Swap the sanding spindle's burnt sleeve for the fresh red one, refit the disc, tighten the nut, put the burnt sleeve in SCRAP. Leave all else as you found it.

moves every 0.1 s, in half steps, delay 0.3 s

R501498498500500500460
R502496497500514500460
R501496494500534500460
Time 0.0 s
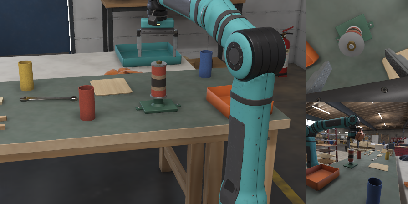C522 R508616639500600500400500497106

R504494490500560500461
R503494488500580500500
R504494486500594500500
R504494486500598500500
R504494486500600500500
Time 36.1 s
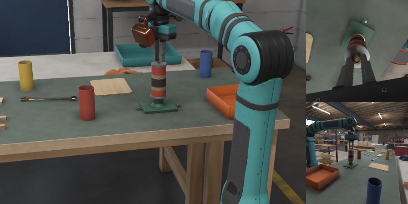C522 R509618632499600500589501454016

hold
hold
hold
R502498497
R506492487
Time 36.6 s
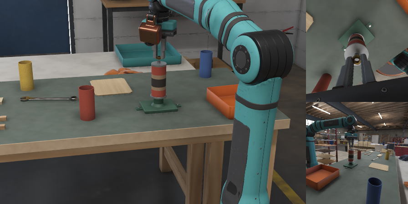C522 R509615633501600500595499469016

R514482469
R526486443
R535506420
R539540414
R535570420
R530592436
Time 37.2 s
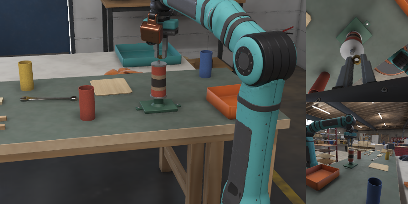C522 R513614624501600500595499469017

R524604449
R521610459
R519612465
R516610470
R515610476
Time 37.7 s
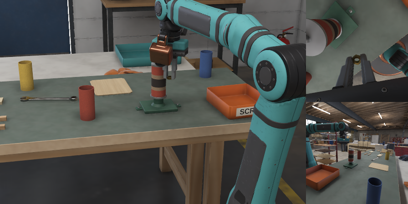C522 R519632611501600500595499469016

R512598481
R507578488
R504548493
R502522497
hold
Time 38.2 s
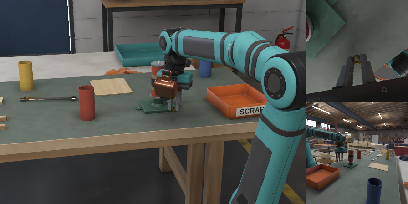C522 R523658606501600500595499469016

R499500497
hold
hold
R499500497500500500515
hold
hold
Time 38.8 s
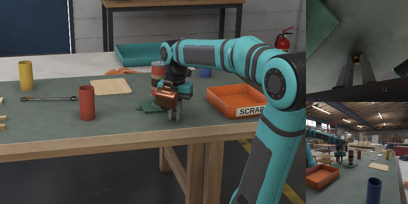C522 R523661605501600500595499469016

hold
R501484498
R500460500500502500500
R499430502500508500500
R498404503502512501500
R496388507500516500537
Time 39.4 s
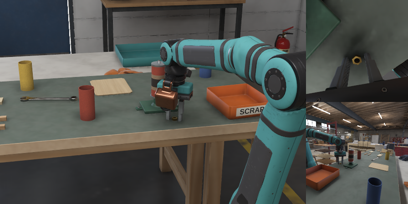C522 R523659605501600500595499469031

R493382512500516500500
R487382518500518500500
R484384523500518500500
R481388531500518500500
R475394544500518500500
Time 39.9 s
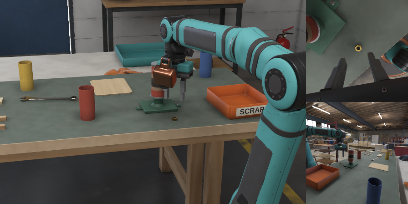C522 R522638607500600500591500460065

R468410560500518500500
R459434578500516500500
R458470587500516500500
R463510587500516500500
R474538569500514500500
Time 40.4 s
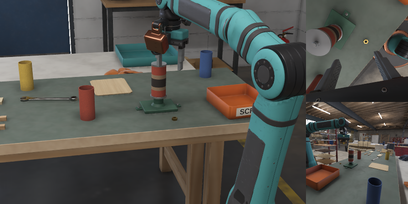C522 R516615617500600500585500447068

R485548540
R496538514502504501500
R500522500502502501500
hold
hold
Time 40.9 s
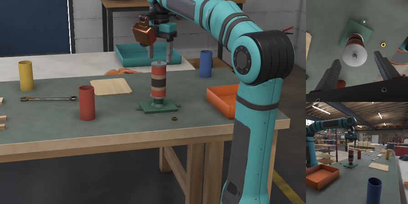C522 R509620633500600500579499439068

hold
R501498498500500500460
R501498498500500500460
R501498498500500500460
R501498498500500500490
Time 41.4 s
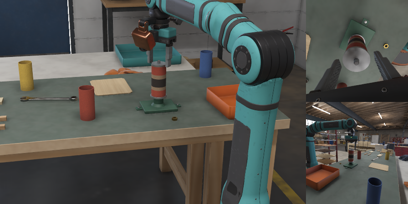C522 R509621632500600500579500438068

R501498498500500500490
R501498498502500501490
hold
hold
R502498497500500500500
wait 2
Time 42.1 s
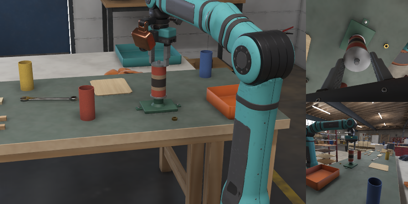C522 R509621632500600500579500438052

R501498498
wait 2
R502470497
R506444494
R524430484
R547446470
R569484456
R580526446
R580566446
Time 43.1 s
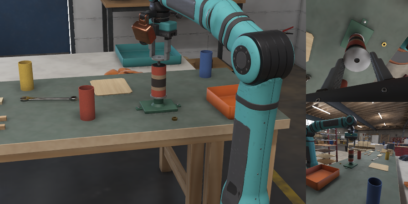C522 R512613631500600500579500438052

R573588451
R563602459
R555608464
R549612469
R546612472
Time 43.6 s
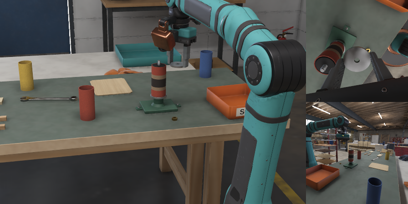C522 R530625620500600500579500438052

R542614474
R537608478
R526592485
R515568491
R506538494
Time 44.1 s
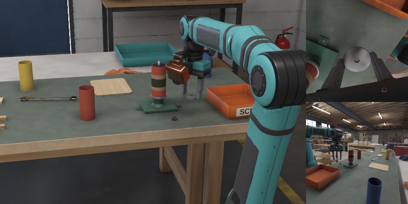C522 R540652614500600500579500438052

hold
hold
hold
R499498497500500500514
hold
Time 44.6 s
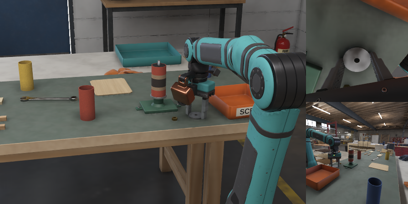C522 R542661613500600500579500438052

hold
hold
R500494500
R499472502500502500500
R498446503500506500500
R492414509500510500500
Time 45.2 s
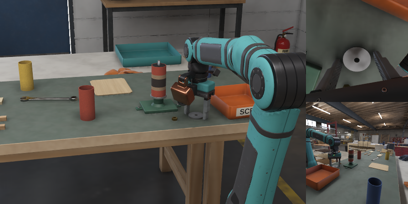C522 R542661613500600500579500438066

R487396518500514500500
R478388529500514500500
R472388534500516500500
R463392541500516500500
R458396545500516500497
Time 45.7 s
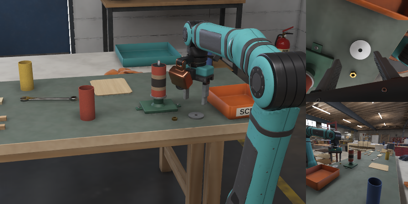C522 R539643616500600500574500432066

R448402550500516500496
R439412554500516500500
R424426554500516500500
R413446550500514500500
R410478531500514500500
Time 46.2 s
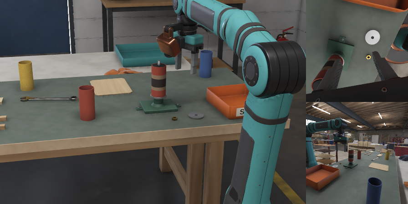C522 R528619628500600500564500423062

R417512512500512500500
R441552497502512501500
R468580492502512501500
R488584493
R498570496
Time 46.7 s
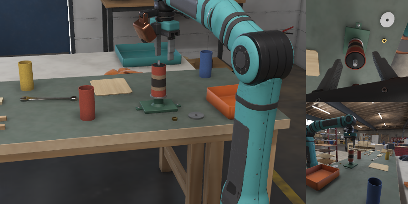C522 R510620633501600500555500417062

R499540497
R501518498
hold
hold
hold
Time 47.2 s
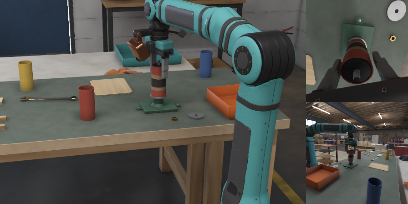C522 R509631633501600500553500415062

R501498498500500500497
R501498498500500500496
hold
R502496497500500500497
hold
R501496498500500500497
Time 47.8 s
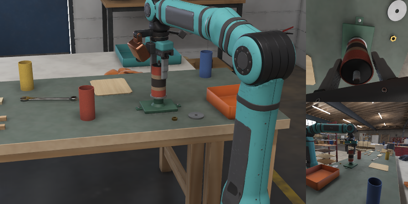C522 R509632633501600500553500415058

R501498498
R501498498500500500497
hold
hold
R502498497
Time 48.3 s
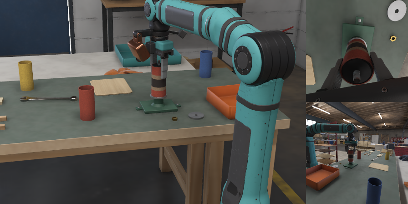C522 R509631633501600500553500415051

hold
R502486497
R502462497
R504432498
R503406499
R501390498
R502380497
R501388498499502502500
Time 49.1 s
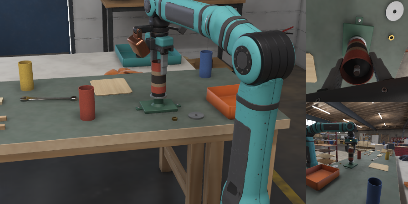C522 R509624633501600500553500415050

R502404497
R501432498500500500500
R501464498
R501486498
hold
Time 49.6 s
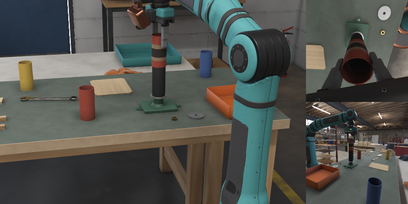C522 R510599633500600500553500415050

hold
R488480488500502500500
R473468476500504500500
R445480456500506500500
R425514442500508500500
R422554440500510500500
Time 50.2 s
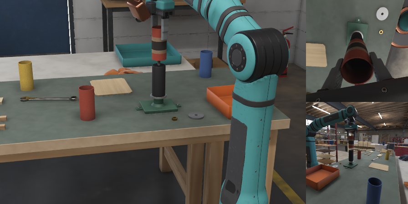C522 R508596632500600500552500415050

R430582445501510503500
R442600453501510503500
R451610458499510502500
R457616464499510502500
R462618467499510502500
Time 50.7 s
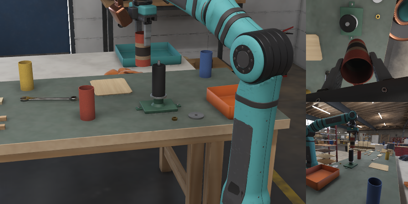C522 R492607619500600500546500411050

R465616469502508501500
R470612472500508500500
R479594480500506500500
R488570488499504502500
R497538493
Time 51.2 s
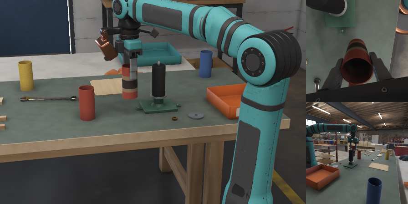C522 R483631613501600500540500408050

hold
hold
R501498498
hold
R501498498500502500519
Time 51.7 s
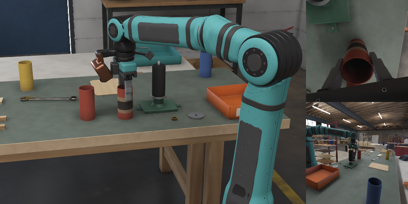C522 R481643611500600500538500407050

hold
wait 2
R501492498
R501468498
R499440497
R486418492502502501500
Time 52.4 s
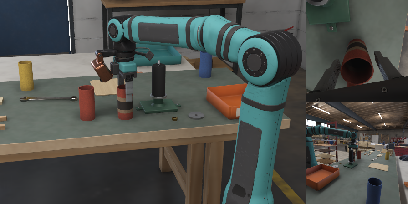C522 R481644611500600500537499407069

R467414485502506501500
R431434483500510500500
R401464486500510500500
R380492492500512500500
R380508496500512500500
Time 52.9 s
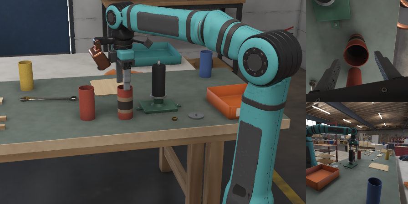C522 R477629610500600500535500406069

R398516498500510500500
R424520498499506502500
R459514498499504502500
hold
R499498497
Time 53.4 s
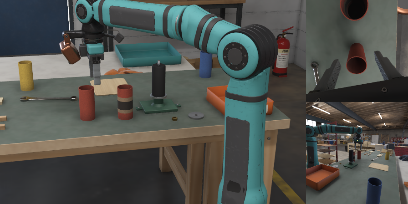C522 R453629608501600500527500404069

hold
hold
R501514498500500500497
R502532497
R502548497
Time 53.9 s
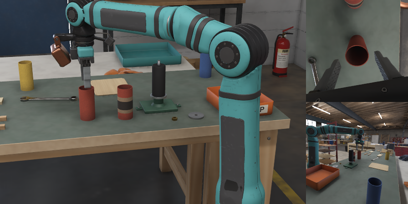C522 R449630608500600500525500403069

R502552497502500501497
R504548498
R503542499
R503526499
R501510498
